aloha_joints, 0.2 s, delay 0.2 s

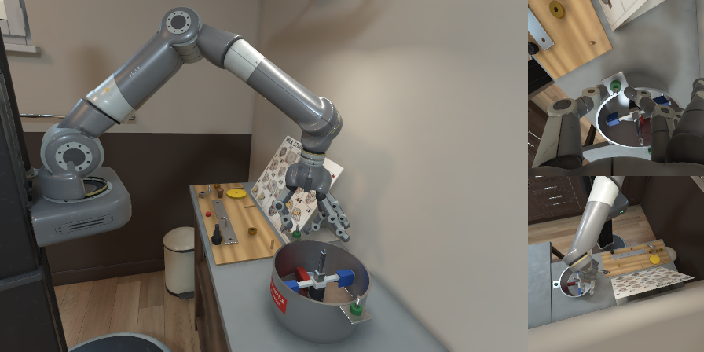R joints 3 40 -48 94 11 75 -35, 515 -338 148, -4 3 -100, 69 -72 -5, 28, tips 0 -27 176, 30 124 158, 0 24 178, -30 119 162. Torso joints 777. Camera 24 -788 525, 58 73 -36, 80 -59 9
[0.049, 0.699, -0.838, 1.632, 0.186, 1.317, -0.602, 0.18, 0.000, -0.027, 0.176, 0.030, 0.124, 0.158, 0.000, 0.024, 0.178, -0.030, 0.119, 0.162, 0.777]

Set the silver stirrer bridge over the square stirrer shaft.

[0.048, 0.690, -0.841, 1.624, 0.170, 1.336, -0.602, 0.19, 0.000, -0.027, 0.176, 0.030, 0.124, 0.157, 0.000, 0.025, 0.178, -0.030, 0.124, 0.157, 0.777]
